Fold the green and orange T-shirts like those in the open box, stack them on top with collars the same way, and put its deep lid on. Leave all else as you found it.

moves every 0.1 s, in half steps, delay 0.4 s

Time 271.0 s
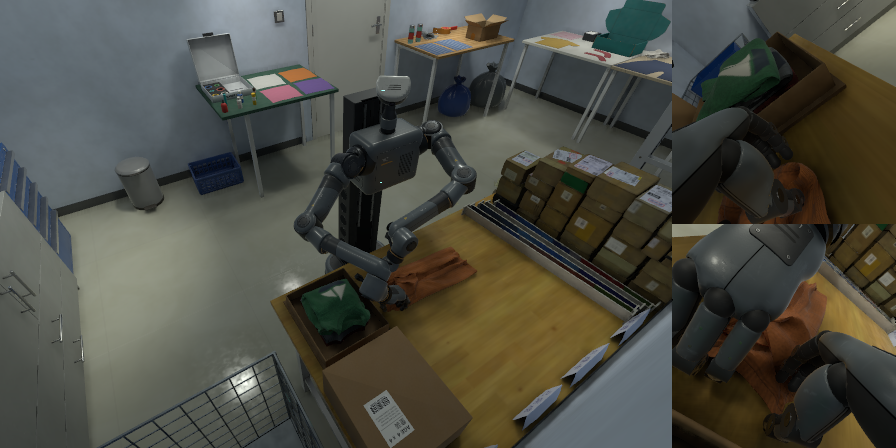C543 R548772430501600500587499549037t517520623i526573624m506573624r485574621e472721482 L536771455500600500583500555035t517479623i526428625m506427624r485427621e622698524

Rt500505500i500496500m500496500r500495500 Lt500496500i500505500m500505500r500505500
Ri499494499m500496500r500495500 Li500505500
Rt500504500i499494500m500495500r500495500 Lt500496500i500505500m500505500r500505500
Rt500504500i500495500m500496500r500495500 Lt500496500i500505500m500505500r500505500
Ri500496500m500496500r500495500 Lt500496500i500505500m500505500r500505500
Rt500504500i499494500m500496501r500495500 Lt500495500i499505500m500505500r500505500
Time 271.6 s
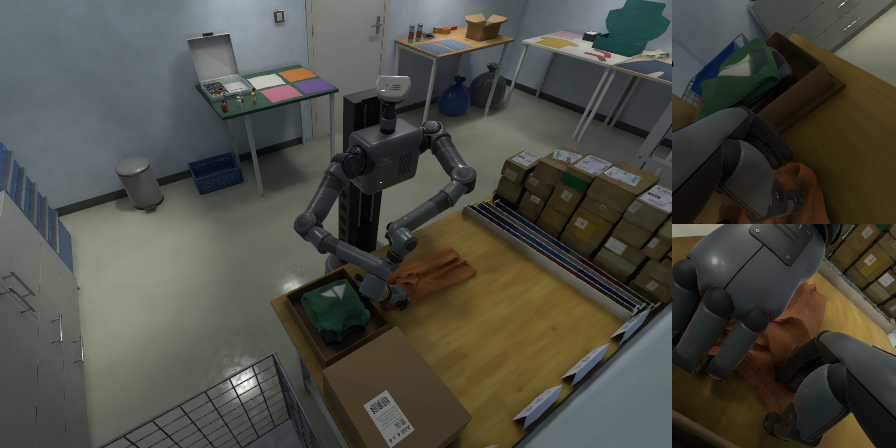C543 R548772430501600500587499550033t517522623i526572625m506572624r485571621e472721482 L536771455500600500583500555032t517478623i526430625m506430624r485430621e622698524

Rt500504500m500496501r500495500 Lt500495500i499505500m500505500r500505500
Rt500504500i499495500m500496500r500495500 Lt500494500i499506500m500505500r500505500
Rt500504500i499494500m500495500r500495500 Lt500494500i499506500m500505500r500505500
Rt500504500i499494500m500495500r500495500 Lt500493500i499506500m500505500r500505500
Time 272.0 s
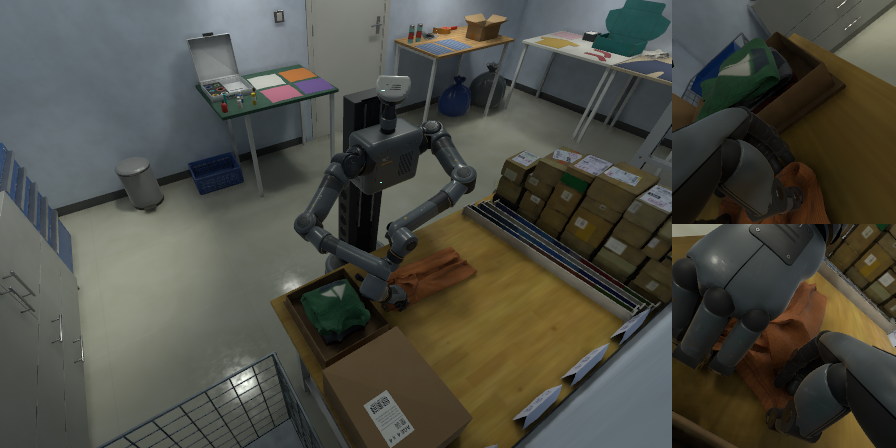C543 R548772430501600500587499550023t517527624i525566625m506567624r486565621e472721482 L536771455500600500583500555023t517476624i525436625m506436625r486436621e622698524

Rt500504500i499494499m500496500r500495500 Lt501493500i499506500m500505500r500505500
Rt500505500i499493499m500495500r500495500 Lt501492499i499507499m500506500r500505500
Rt500505500m500495500r500495500 Lt501497499i499507498m500506499r500505500
Rt500505500i500495500m500495500r500494500 Lm500506499r500505500
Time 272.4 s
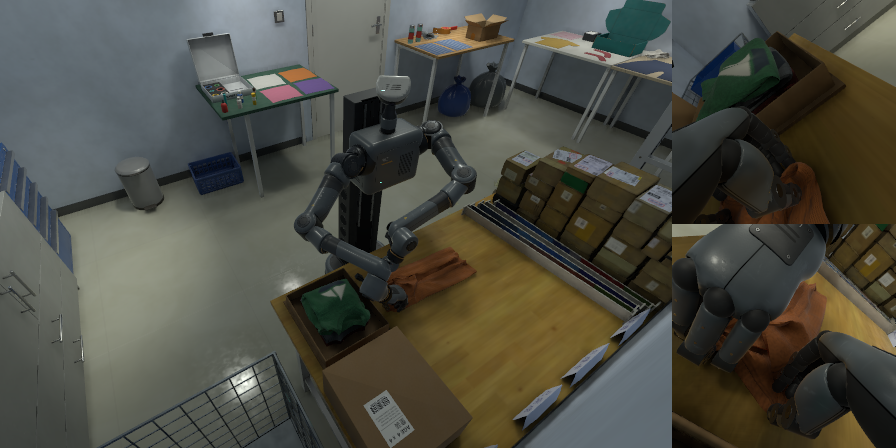C543 R548772430501600500587499550013t517531624i525559625m506562624r486559621e472721482 L536771455500600500583500555014t516473624i524443625m506442625r486442621e622698524

Rt500506499i500496499m500495500r500495500 Lt501490498i500504499m500502499r500504500
Rt500506499m500495500 Lt502479494i499509496m500504497
Rt500507499m500495500 Lt504469489i499514494m500506496
Rm500495500 Lt504468487i499517492m500508495
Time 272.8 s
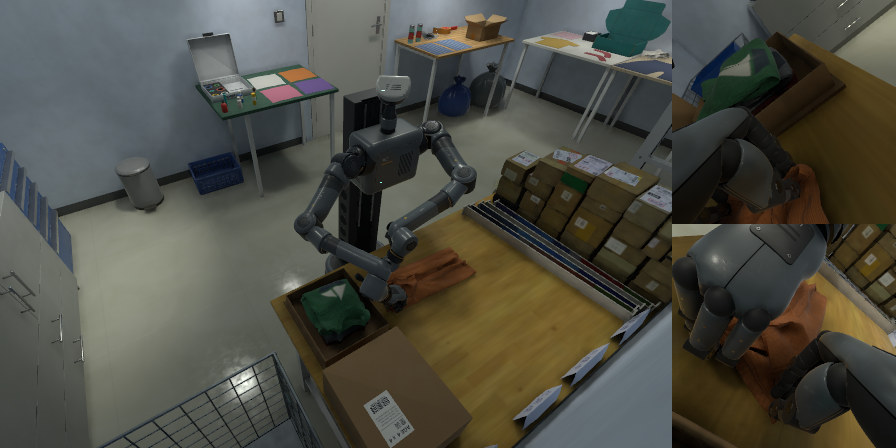C543 R548772430501600500587499550002t517536624i524551624m506557624r487553621e472721482 L536771455500600500583500555005t516470624i524450625m506448625r487448621e622697524

Rt500507499
Rt501508498m500499499 Lm500508496
Rt502518494i499491497m500496498
Rt504527488i499485494m500493496
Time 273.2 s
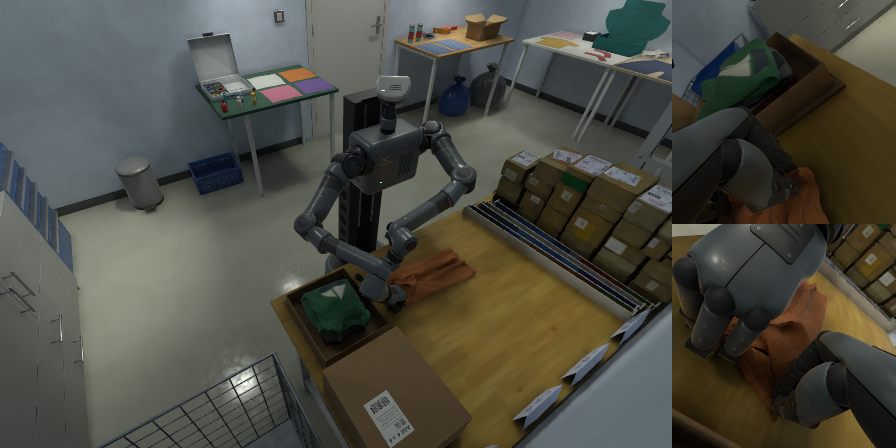C543 R548772430501600500587500549000t517539624i524550624m506551625r487548621e472721482 L536771455500600500583500555000t516466624i524450625m506449624r487452621e622698524

Rt504529486i499482492m500492496
hold
hold
hold
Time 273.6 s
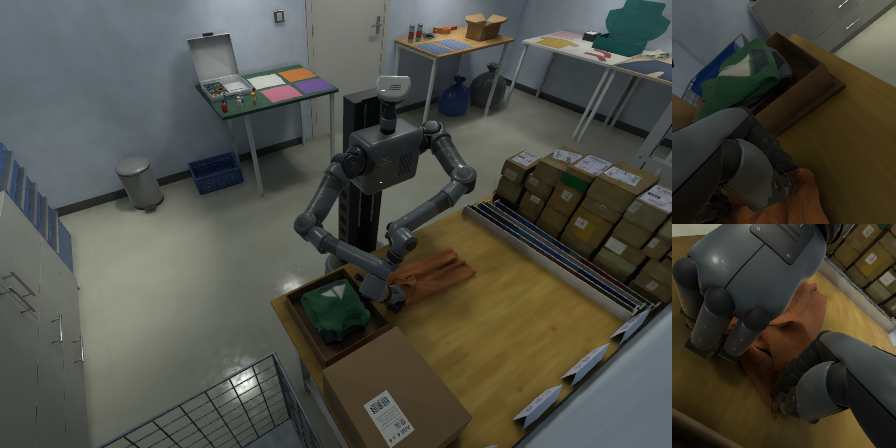C543 R548772430500600500587500549000t517542624i524551625m506548624r487548621e472721482 L536771455500600500583500555000t516465624i524450625m506449624r487452621e622698524

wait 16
R504492502 L504494502
R509482504 L508484505
R509476504 L510478505
R510474505 L510474505
R510474505 L510474505
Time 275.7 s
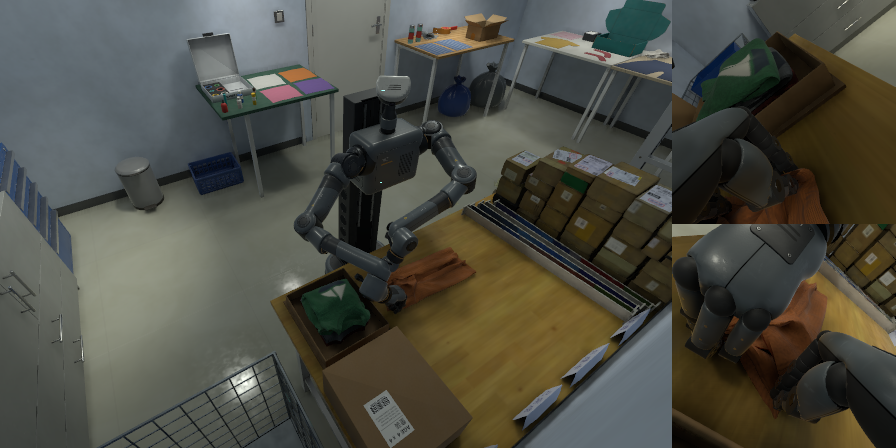C543 R548772430500600500587500549000t516544623i524551625m506548624r487548621e472721482 L536771455500600500583500555000t516465623i524450625m506449624r487452621e622698524

R509476504 L509478504
R507486503 L506486501
R501496502
hold
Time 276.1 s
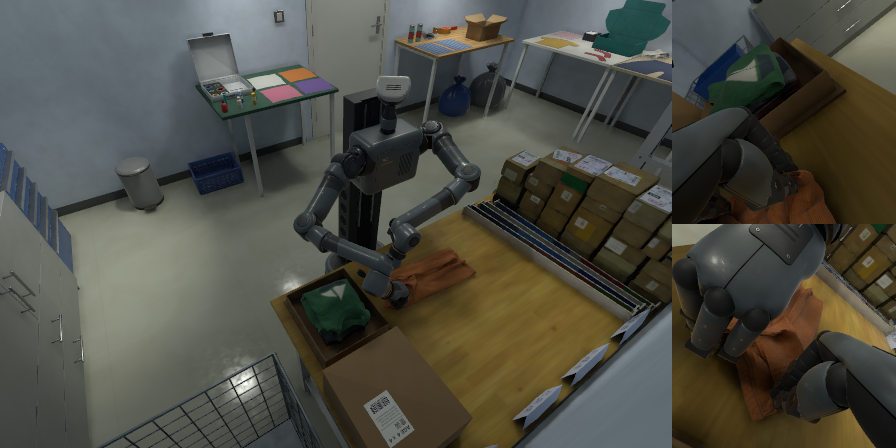C543 R550767431500600500587500549000t516544623i524551625m506548624r487548621e472720482 L538766456500600500583500555000t516465623i524450625m506449624r487452621e625695525

hold
Rt501498500i500500499m500503500r500504500
Rt500497500i500501500m500504501
hold
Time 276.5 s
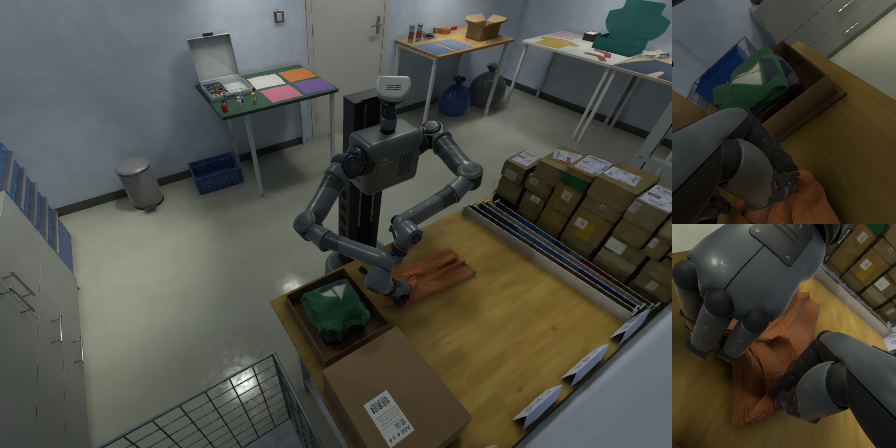C543 R551764431500600500587500549000t516544623i524551625m506548624r487548621e472719481 L539764457500600500583500555000t516465623i524450625m506449624r487452621e627694525

Rt500503499i500498499m500501500
hold
Ri500498499
hold
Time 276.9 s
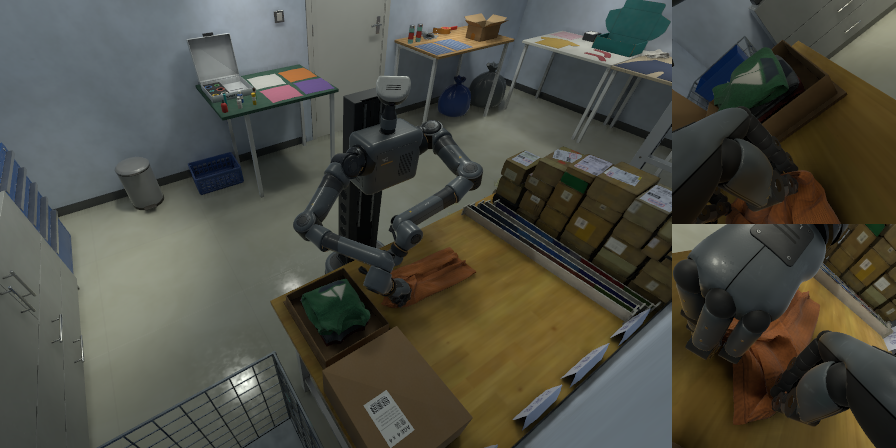C543 R551764431500600500587500549000t516542623i524553625m506551625r487551621e472719481 L539764457500600500583500555000t516465623i524450625m506449624r487452621e627694525

R503496501i500497499 L501498502
R510486501m500499499 L506488506
R517476501 L514474508
R528464504 L522462512e526472507
R536454505m500498500 L528456515e534466512
R539456509 L532456518
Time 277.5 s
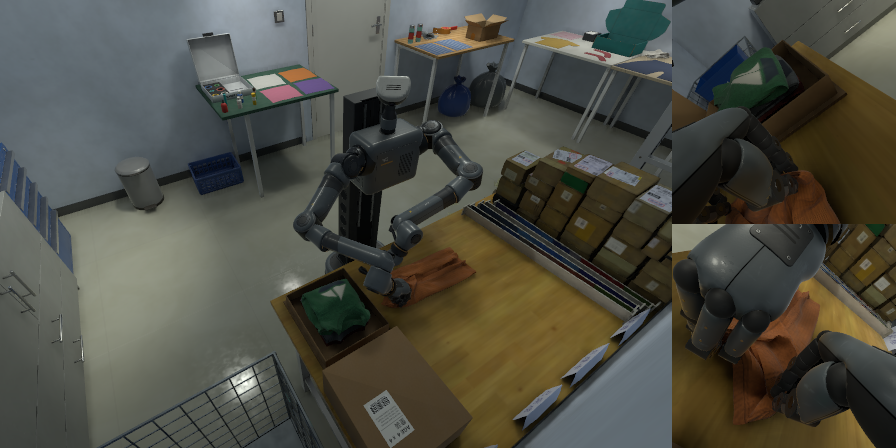C543 R551764431500600500587500549000t516542623i524553625m506552625r487552621e472719481 L539764457500600500583500555000t516465623i524450625m506449624r487452621e627694525

R539458513 L535460518
R542460518i500498499 L536462520503500498500
R544462522501500502500 L540462522505500497500
R546466525 L545464523505500497500
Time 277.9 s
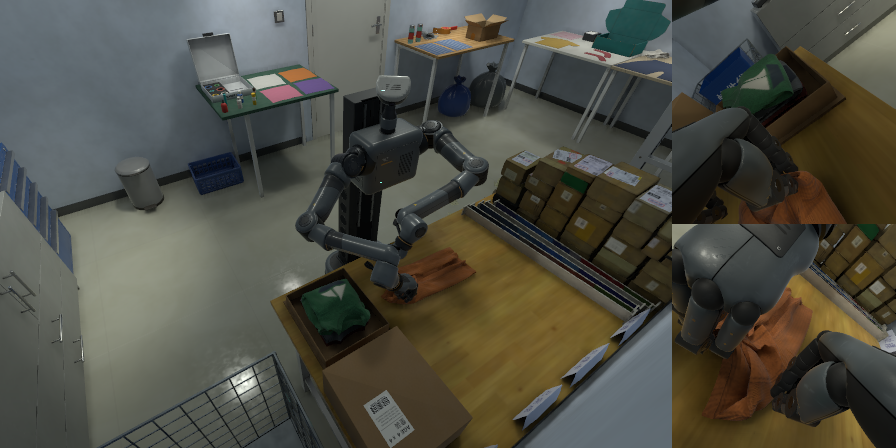C543 R557757432500600500587500549000t516542623i524553625m506552625r487552621e475717479 L544756459500600500583500555000t516465623i524450625m506449624r487452621e633688527

R549470526 L548470524505500497500
R551476525 L548476524505500497500
R551484525 L551484525507500496500e534480528
R552490526502502499500e526498489 L551492525507500496500e531484528
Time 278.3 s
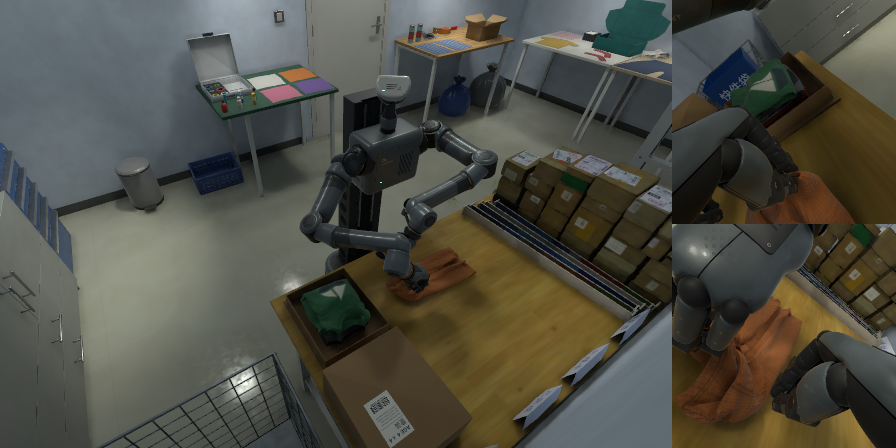C543 R566748436500600500587500549000t516542623i524553625m506551625r487552621e479716476 L552748464501600502583498555000t516465623i524450625m506449624r487452621e641683531

R553494528 L551496525507500496500e532492529
R553498528 L552496526507498496500e531492530
R555498527501500502500 L552498526507500496500e529488531
R555498527 L554498525508500497500
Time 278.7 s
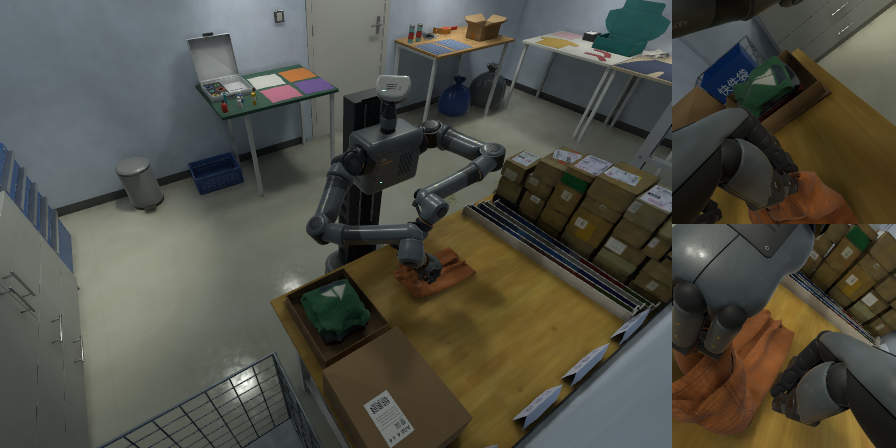C543 R577743442499600500587500549000t516542623i524553625m506551625r487552621e485716473 L563742469503600505583494555000t516465623i524450625m506449624r487452621e649679538

R554498525502502499500 L554498525507500496500
R555502527502502499500 L552502526508500495500
R554504525 L551504525508500495500
R551510525 L550510523507500496500
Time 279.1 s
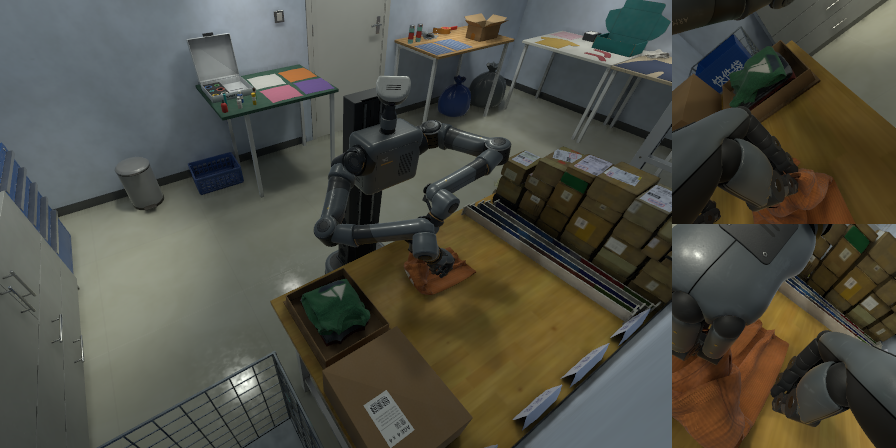C543 R589742448499600501587500549000t516542623i524553625m506551625r487552621e493716471 L574742475506599510583490555000t516465623i524450625m506449624r487452621e656677545

R551516525 L550516523507500496500
R551522525503502501500 L548522524507500496500
R551524525 L548526524507500496500
R550528523 L547530522507500496500e513498525
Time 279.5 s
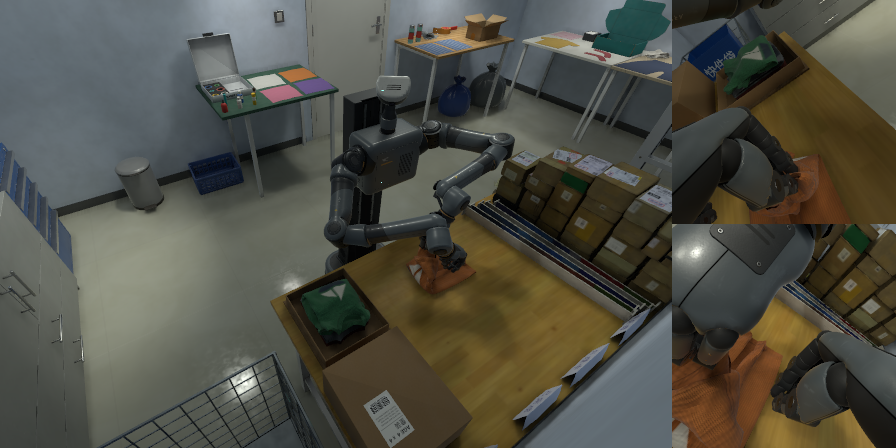C543 R600742454499600502588500548000t516542623i524553625m506551625r487552621e502717470 L586742481509598515582484555000t516465623i524450625m506449624r487452621e662677552

R550530523 L547530522507500496500e511498521
R545530523 L544530522507500496500
R544532522500502500500 L544532522507500496500
R542536521 L542536521505500497500m500508496
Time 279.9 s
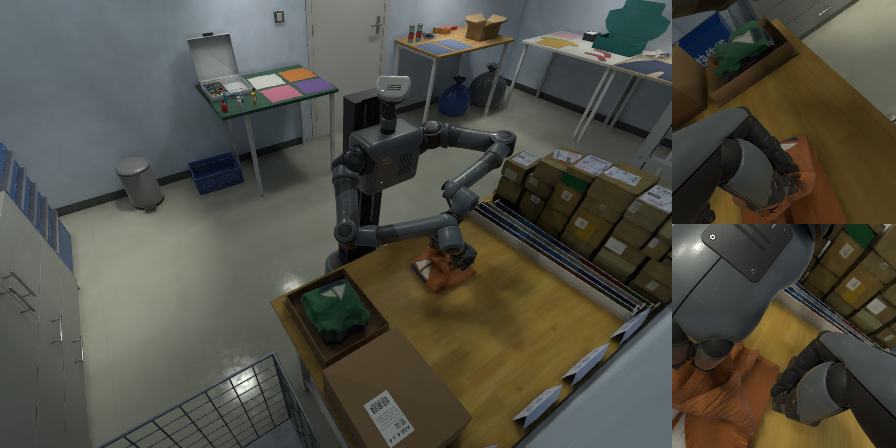C543 R612747460498600504588500547000t516542623i524553625m506551625r487552621e510719470 L597746487512597520582479554000t516465623i524450625m506449624r487452621e666678558

R541536519502500499500 L539538518505500497500
R535536518 L534536517
R530532514 L528532515503500498500
R522524512 L519524512
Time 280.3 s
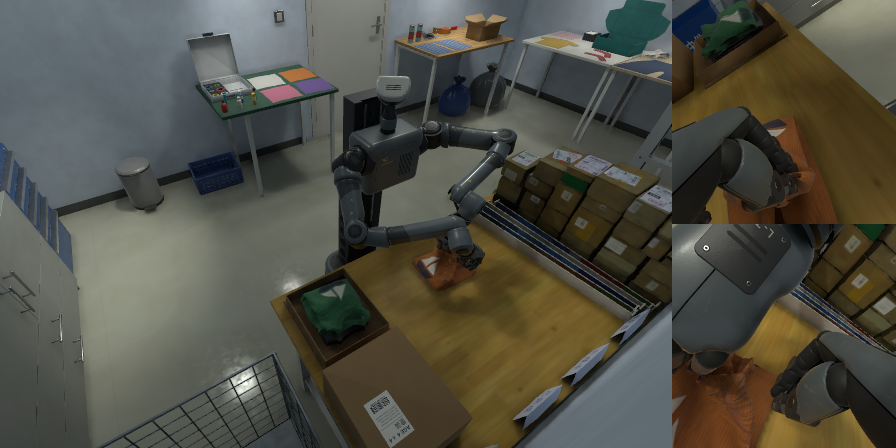C543 R622754465497600504588501547000t516542623i524553625m506551625r487552621e519721472 L607753492514596525581475553000t516465623i524450625m506450624r487452621e668679563

R514516508 L513516509
R505508504 L507508503
hold
L500500500
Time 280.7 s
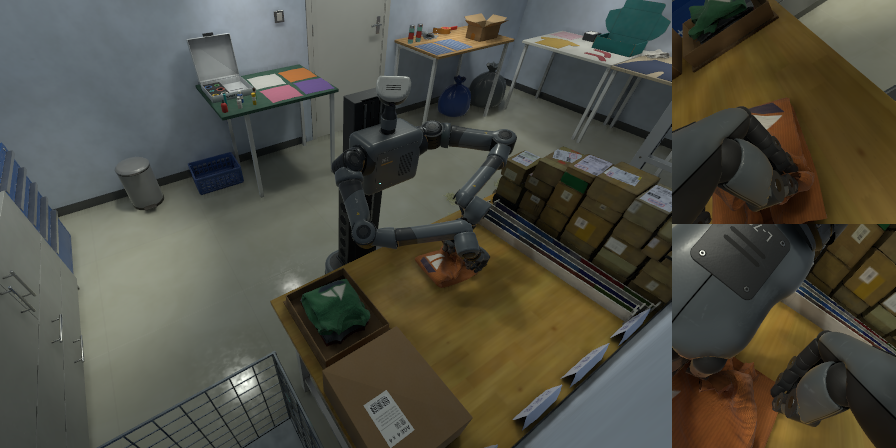C543 R630761469497600505588500547000t516542623i524553625m506551625r487552621e525724475 L614761496516595527581472552000t516465623i524450625m506450624r487452621e670682567

hold
hold
hold
hold
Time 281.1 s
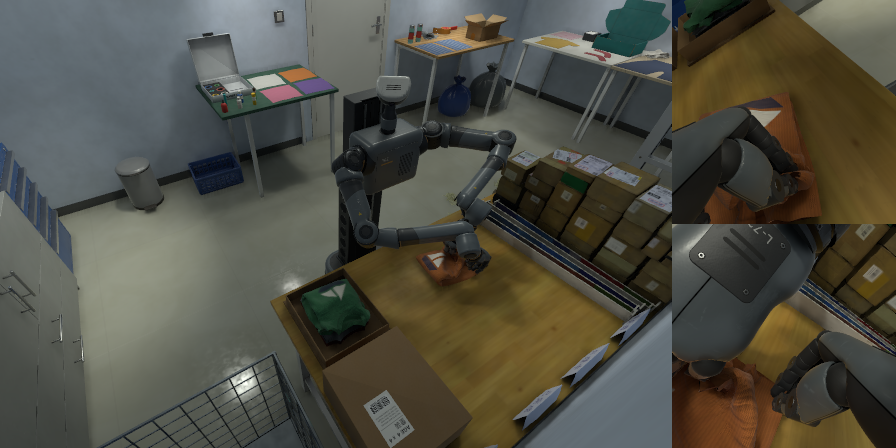C543 R632764470498600504588500547000t516542623i524553625m506551625r487552621e527724476 L616763497516595528581471552000t516465623i524450625m506450624r487452621e671683568

hold
Ri500497499
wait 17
Ri500498500
hold
hold
Rt500502499m500499499
hold
hold
Rt501504499i500497499
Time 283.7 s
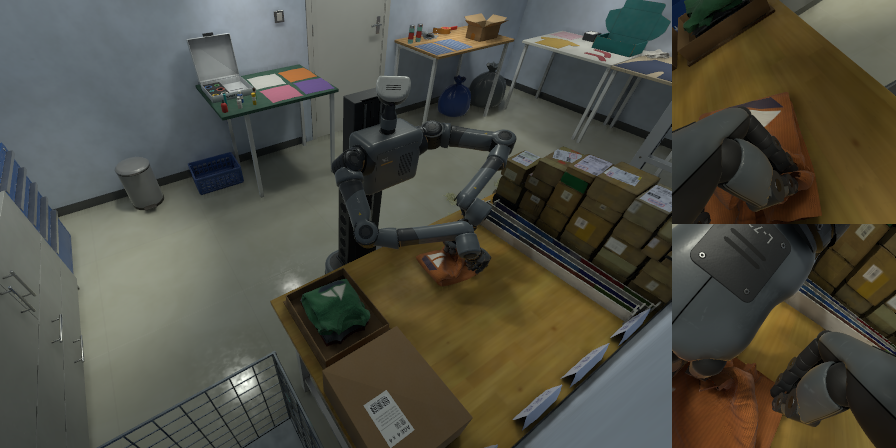C543 R631764470498600504588500547000t516542623i524553625m506551625r487552621e527724476 L616763497516595528581471552000t516465623i524450625m506450624r487452621e671683568

R500496500t501502499i500499499m500501500r500502500 L503498501
R502492499t500493500i501508500m500507500r499508500 L508498505502500499500
R501484497t500483501i501514501m500519503r499515501 L514496508503500498500
R498478497500498500500t500481501i501515501m500513500r499512500 L521496511505500497500
R496474498t500487500i501512500m500511499r499508499 L524498511507500496500
R496472498r499506499 L522502512507502496500
R495474496t501499500i500502499 L521504511505502497500
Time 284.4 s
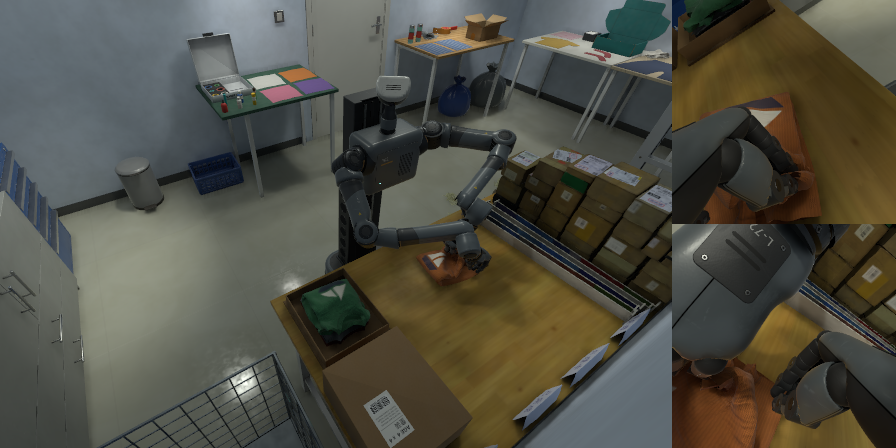C543 R632763470498600504588500547000t516541623i524554625m506553624r487554621e527724476 L617763497516595528581471552000t516465623i524450625m506450624r487452621e671683569

R492476495 L517506508505500497500e499492498
R493480497 L513508506504500495500e500496500
R496486498 L509506504e500500500
R497492499 L507504503502500499500
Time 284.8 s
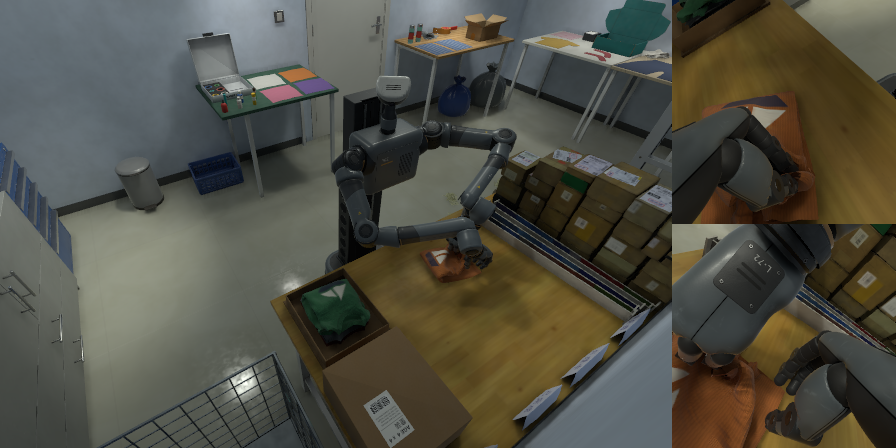C543 R631758469498600504588500548031t516523624i526570625m506569625r486568621e527722474 L622763500519593532580467550000t516465623i524450625m506450624r487452621e671682570

hold
hold
hold
hold
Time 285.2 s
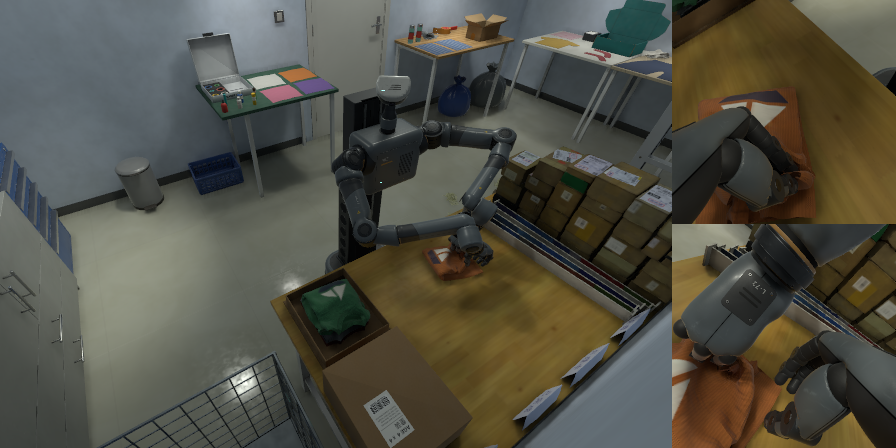C543 R630753468498600504588500548031t517523624i526570625m506570625r485571621e526721473 L625764501521592534579464549000t516465623i524450625m506450624r487452621e671681570

hold
R500500500
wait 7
L504500502t504473489i499516493m500506497r500499500
L507498503t502487495i500503498m500497499r499493500
L508498502t501505499i501487500m500486500r498483501
L508498502t501513500i502481500m500482501r498480500
L508498502t501516501i502483500m500484500
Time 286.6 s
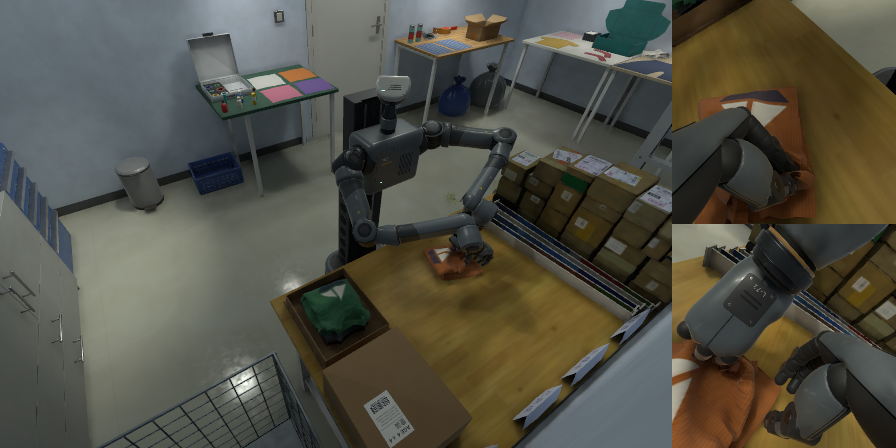C543 R630753468498600504588500548031t517523624i526570625m506570625r485571621e526720473 L625764501521591535579463548000t516465623i524450625m506450624r487452621e671681570

L507498500t500510501i501489500m500491500r499492499
L507500500t500503501i500496500m500497500
L511498503501498497500
L526492507501492494500t500499500
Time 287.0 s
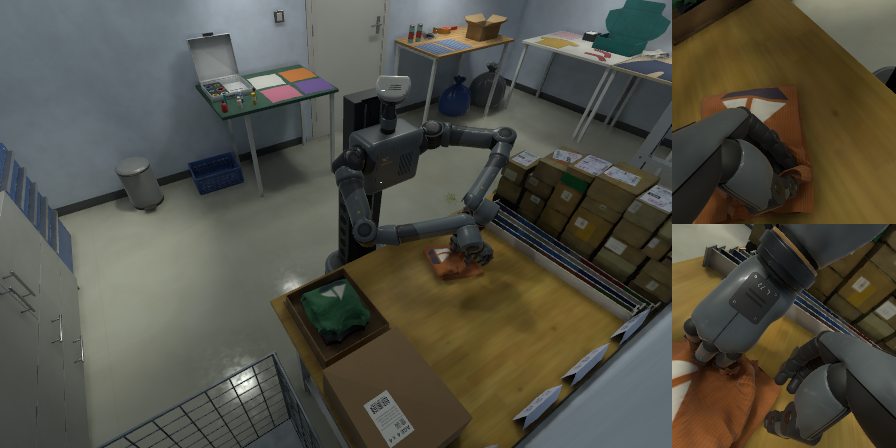C543 R630753468498600504588500548031t517523624i526570625m506570625r485571621e526720473 L627764502521591535579463549013t517468623i525440625m506437625r486437622e672681571

L538484512503486493500
L533474515500480493500
L522462512496472493500
L514456510494470494500
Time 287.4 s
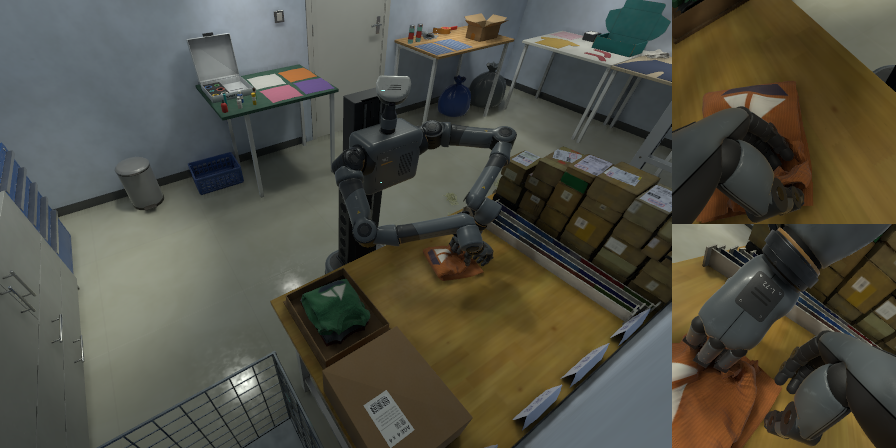C543 R630753468498600504588500548031t517523624i526570625m506570625r485571621e526720473 L629764502521591535579463549032t517478624i526429625m506429625r485429621e672681572

L511452510494470494500
L509454511494470494500e500468538
L509458511496468493500
L506462510495470492500
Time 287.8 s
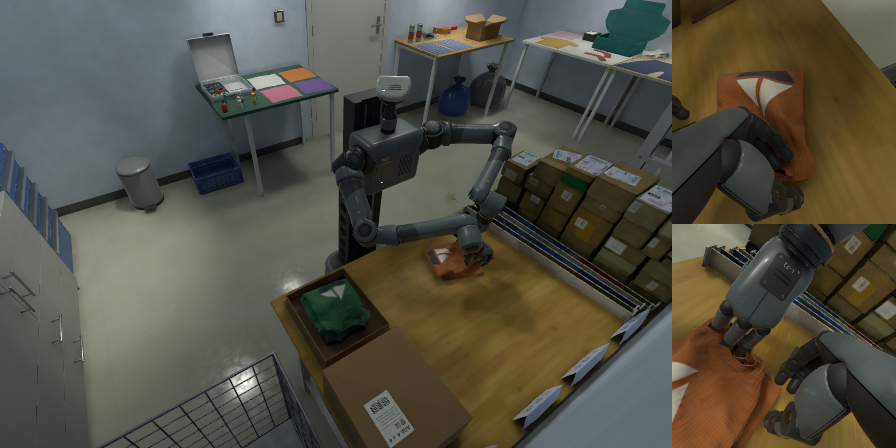C543 R630753468498600504588500548031t517523624i526570625m506570625r485571621e526720473 L636758505520590538568459561031t517477624i526429625m506429625r485429621e673677579

L506468510496470490500
L506470510496470490500
L505472511496470490500
L505472511495470489500
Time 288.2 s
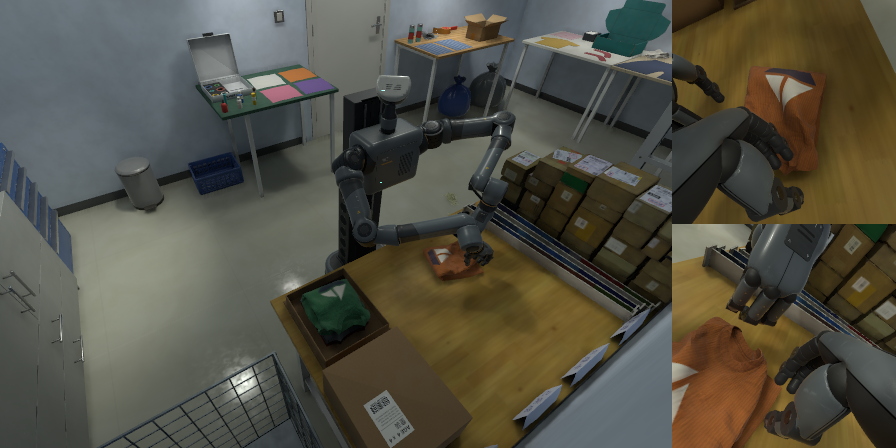C543 R630753468498600504588500548031t517523624i526570625m506570625r485571621e526720473 L638748507515591538550459576031t517477624i526429625m506429625r485429621e673671588

L505474511495470489500
L503476512496470490500
L502478511496472490500
L502482511496474490500
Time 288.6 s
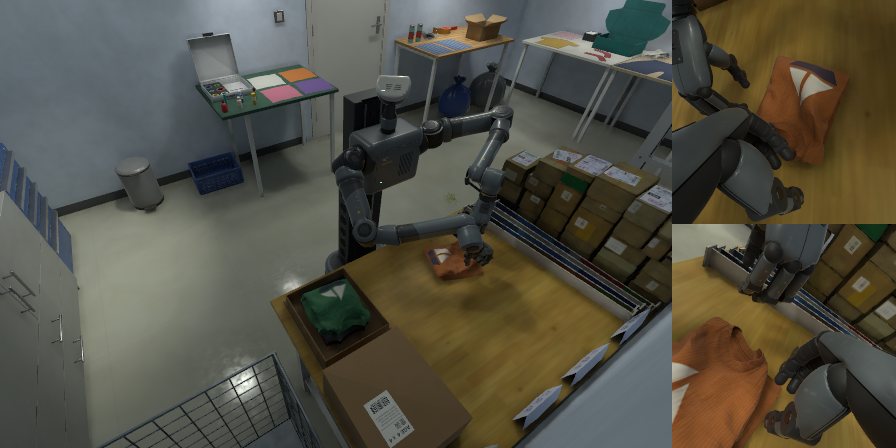C543 R630753468498600504588500548031t517523624i526570625m506570625r485571621e526720473 L639742510513591539528459587031t517477624i526429625m506429625r485429621e673667594

L501486509497478492500
L500492507497484495500
L499494506498488497500
hold
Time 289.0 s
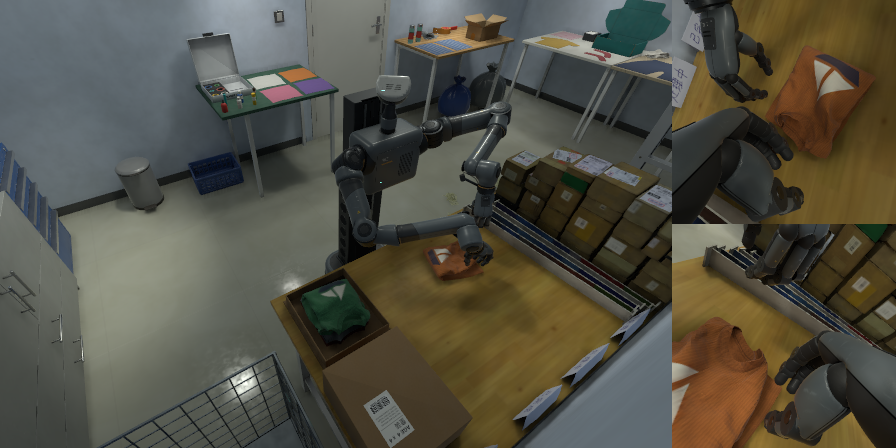C543 R630753468498600504588500548031t517523624i526570625m506570625r485571621e526720473 L640736512512592538505461592031t517477624i526429625m506429625r485429621e672665598

hold
hold
R504500502500504500500t500495500i500505500m500505500r500505500 L497508495500496500500t500505500i500495500m500495500r500495500
R509500506501508502500t500491500i501510500m500510500r499510500 L493516488497494499500t500511500i501489500m500490500r499489500
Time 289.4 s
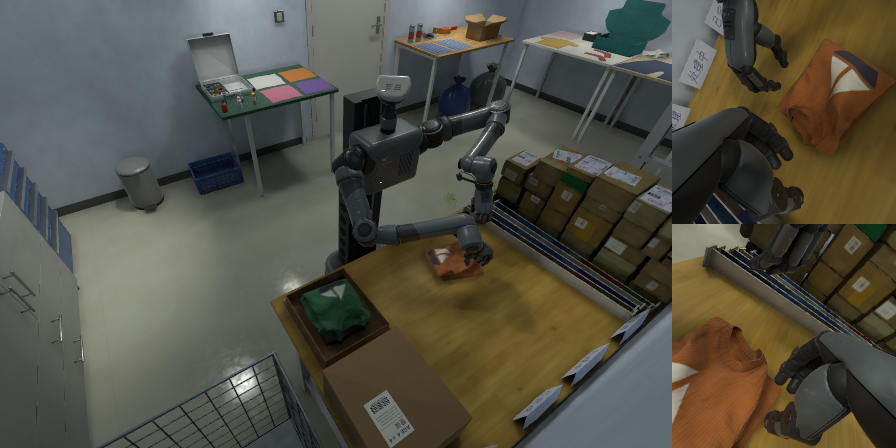C543 R630753468498600504588500548031t517523624i526570625m506570625r485571621e526720473 L640734514510592538490463592031t517477624i526429625m506429625r485429621e672665600

R514500510503514501500 L489526483496490498500m500490500
R516500514503520498500 L486534481494486499500t500507500e501508468
R516502514502520499500m500501500 L486536481494486499500
R516502514502520499500 L486536481494486499500
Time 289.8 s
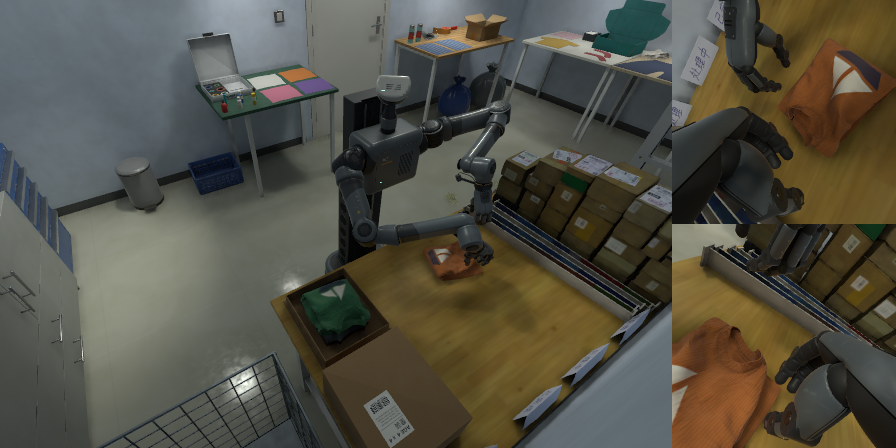C543 R630753469498600505589500546036t517520624i526573625m506573625r485573621e526720473 L639735513510592538488463592037t517480624i526426625m506426625r485426621e672665599

R514502515503520501500 L488538484494486499500
R513504513503520501500 L490540488493486500500
R512504511502520499500 L490540492491486501500
R512506511502520499500 L491540496487488499500
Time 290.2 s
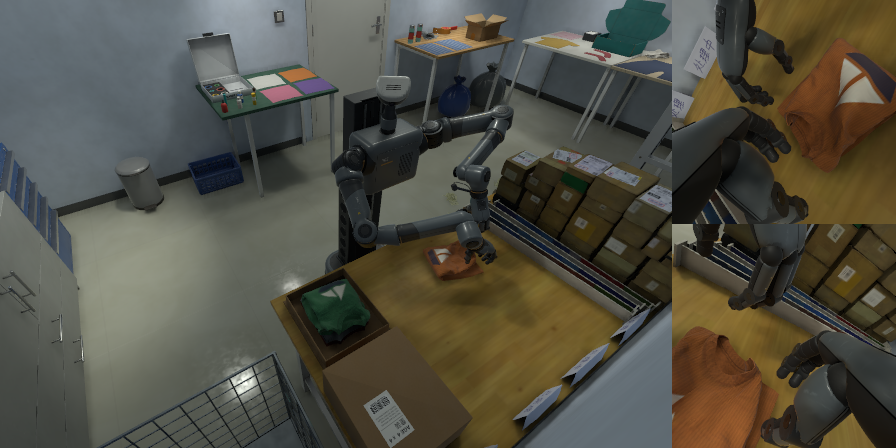C543 R634753471499600507594499533049t517514624i527580625m506580625r484580621e526722474 L636742509507593536478467592054t517488624i527418625m506418625r484419621e673667593

R510514512501516497500 L492542498482490497500
R510526512501514497500 L493542500477492498500
R508534509501514497500 L494542501477494498500
R505536508499512498500 L496542500477494498500
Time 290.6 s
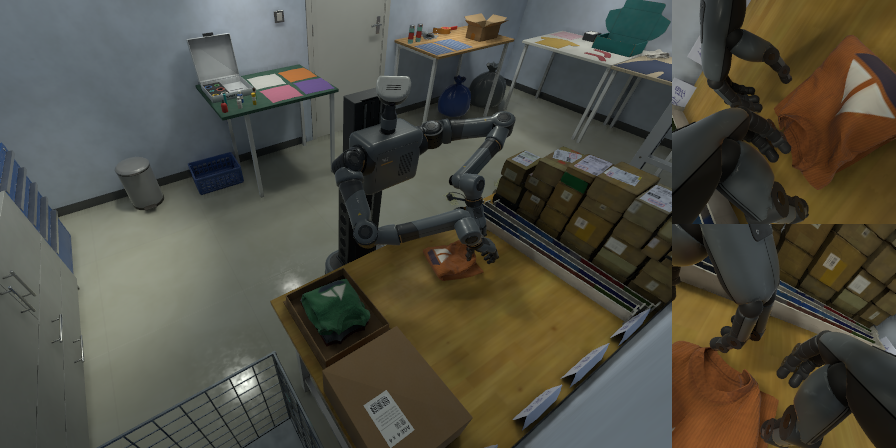C543 R637754474500600509598498518050t517514624i527580625m506580625r484580621e526724476 L634751506504595531468472591054t517489624i527418625m506418625r484418621e674672588

R501538506500508500500 L497542502480496498500
R501538502 L498538501484498501500
R501540502e496508505 L498534501487500501500e501522506
R501536502 L498528501488500500500
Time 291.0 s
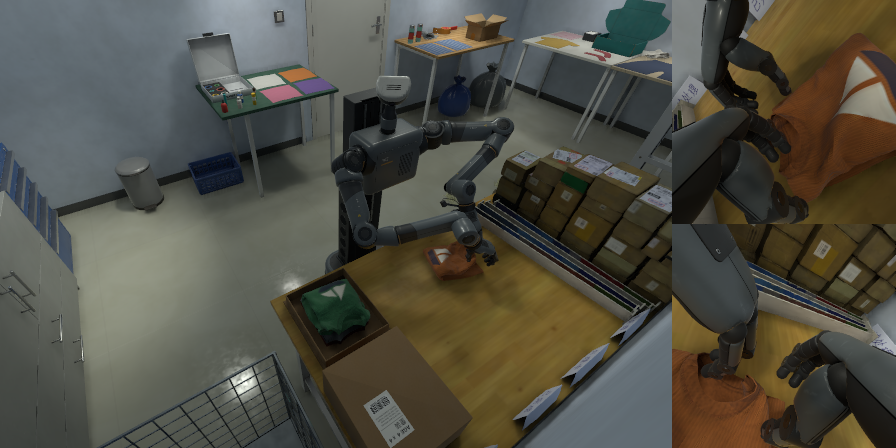C543 R639760477503600509600497507050t517514624i527580625m506580625r484580621e526728478 L633761505505599516462487592054t517489624i527418625m506418625r484418621e675679589

R500526500 L499520503492498498500
R498518501 L499514503494498499500
R498512501 L500508500
R499512498t500499500
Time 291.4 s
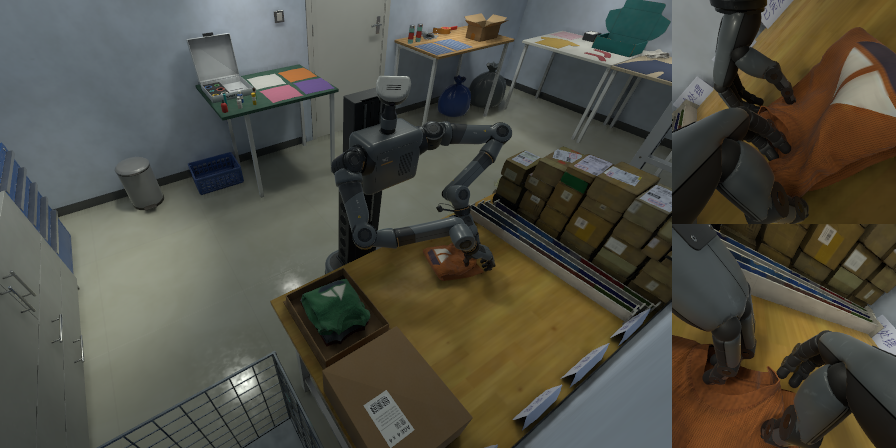C543 R639768477503600509600497504049t517514624i527580625m506580625r484580621e525731480 L632769505505600504461498592054t517489624i527418625m506418625r484418621e675686591

hold
hold
R500512500499500506500t500502500i500497500m500497500r500497500 L500504500500502500500t500495500i500503500m500503500r500503500
R500512500497500511500t500505500i500495500m500495500r500495500 L502504499496502498500t500493500i500505500m500505500r500505500
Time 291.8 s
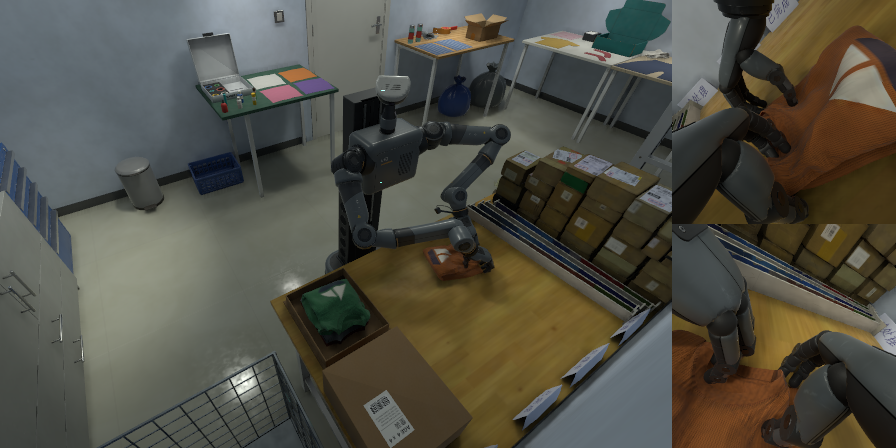C543 R639770478503600509600497505049t516514624i527580625m506580625r484580621e525732480 L632771505506600500460502592054t517489624i527418625m506418625r484418621e675689592

R500512500499498513500m500495500 L502506499494500499500m500505500
R498510501497498511500i500495500m500495500r500495500 L502506499496500498500t500495500i500505500m500505500r500505500
Rt500504500i500495500m500495500r500495500 Lt500496500i500505500m500505500r500505500
Rt500504500i500495500m500495500r500495500 Lt500496500i500505500m500505500
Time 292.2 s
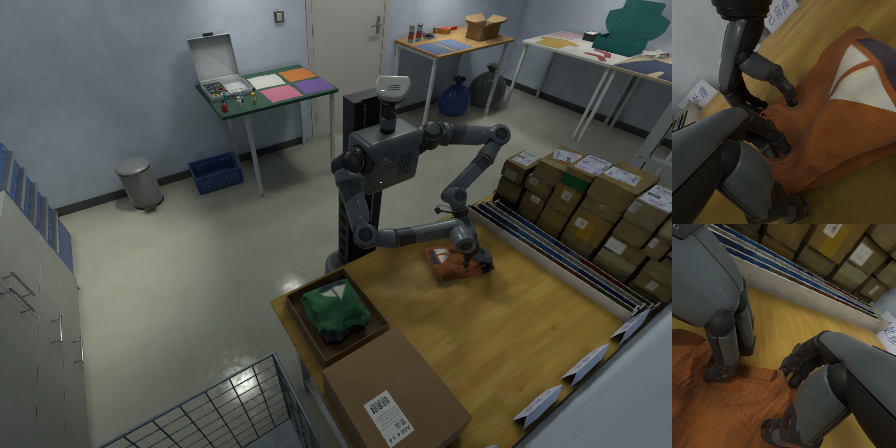C543 R639771477499600508600500505047t517515623i526578625m506578625r485579621e526731480 L632771505506600499461504592050t517486624i527419625m506419625r484420621e675689592

Rt500505500i500495500m500495500r500495500 Lt500496500i500505500m500506500r500504500
Ri500495500m500495500r500496500 Lt500496500i499505500m500506500r500504500
Rt500505500i500495500m500495500r500496500 Lt500495500i499506500m500506500r500504500
Rt500506500i500495500m500495500r500496500 L502504499t500495500m500506500r500504500
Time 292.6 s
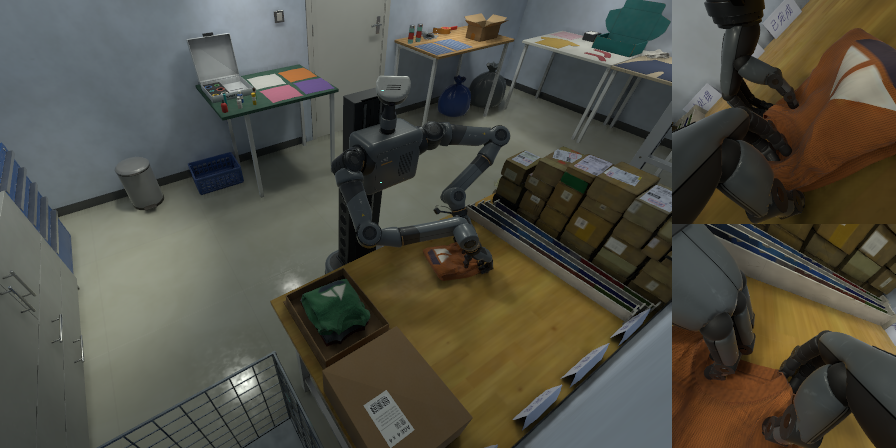C543 R639771478493600506600507505038t517517624i526572625m506572625r485572621e529729480 L632771505508600495461507592039t517480624i526423625m506425625r485426621e675690593

R499508498i500495500m500495500r500496500 Lt500495500i499507500m500506500r500504500
Rt500502500i499495500m500495500r500496500 Lt500495500i499507500m500506500r500504500
Ri499494500m500495500r500496500 Lt500495499i499507499m500507499r500504500
R499508498499500498500i499494500m500494500r500496500 L501506502504500502500t500495499i499509499m500507499r500504500
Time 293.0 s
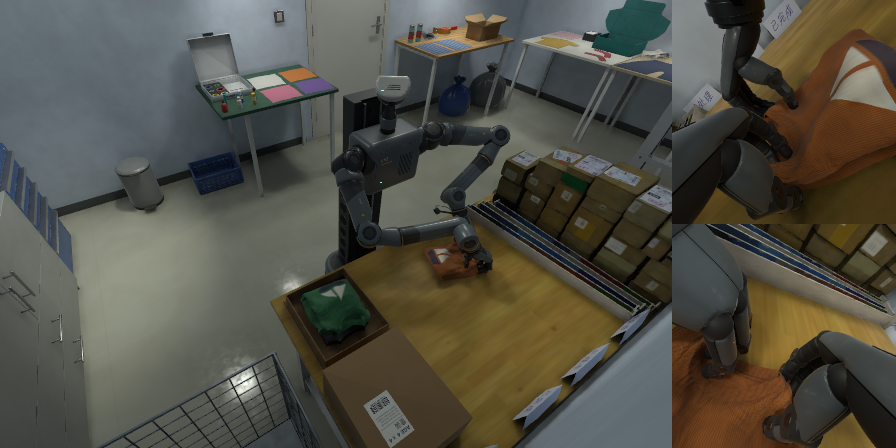C543 R639771478493600506600507505031t517518624i525566625m506566625r486567621e529729480 L632771505508600495461507592029t517475624i526426625m506432625r485431621e675690593

R497508499i499494500m500494500r500496500 Lt500495500i500503499m500506499r500504500
Ri499494500m500494500r500496500 Lm500506499r500504500
Ri499493499m500494499r500496500 L501506502t500496500m500506499r500504500
Ri499493499m500494499r500495500 Lt500495500m500506500r500504500
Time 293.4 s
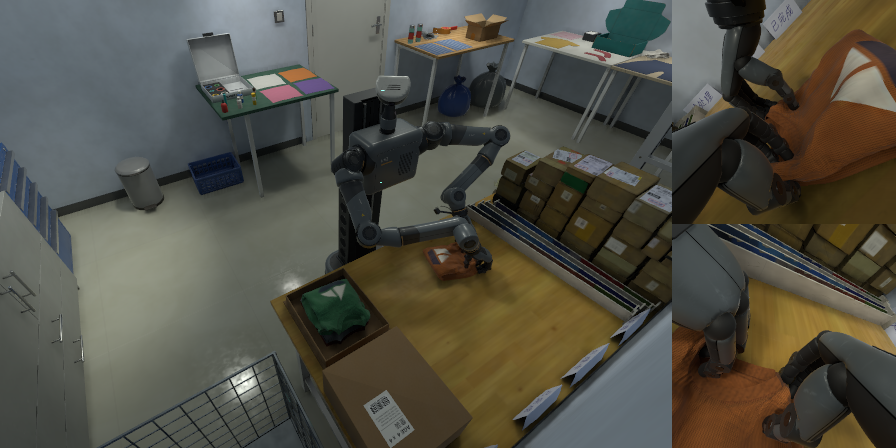C543 R638771478493600506600507505025t517518624i525560625m506560625r486562621e529729480 L632771504508600495461507592018t517469624i526431625m506439625r486436621e675690592

Ri499494499m500494500r500495500 L502504499t500494500i500501500m500506500r500504500
R496508498499500498500t500505500i500496499m500497500r500495500 Lt500494499m500501499r500504500
Rt501518497i499493497m500497498r501493500 Lt500492499r500504500
Rt502529493i499487495m500494496 Lt501487496i500506499m500507497r500502500
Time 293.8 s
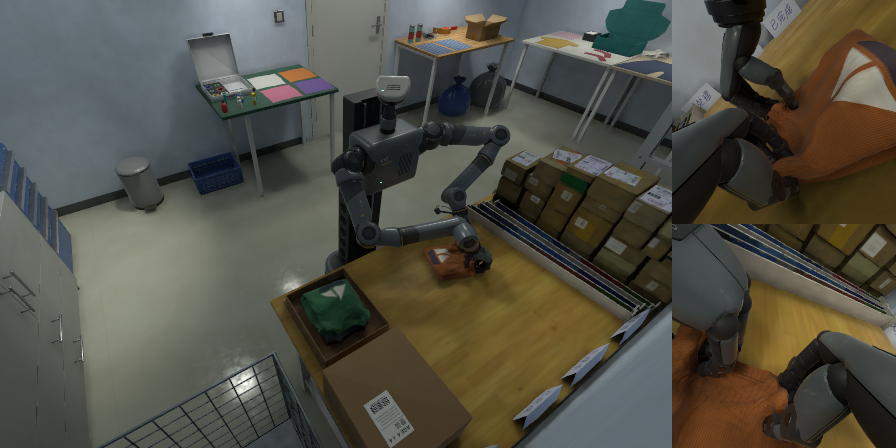C543 R638771478494600505600506505018t517519624i524553625m506553625r487557621e528729480 L632771504507600496461507592012t517466624i525432625m506444625r486441621e675690592

Rt503535489i499484492m500492495 Lt502478491i499512497m500511496
L502506499503500501500t504471486i499516495m500514495
Ri499484493m500493497
Rt504529490m500492497
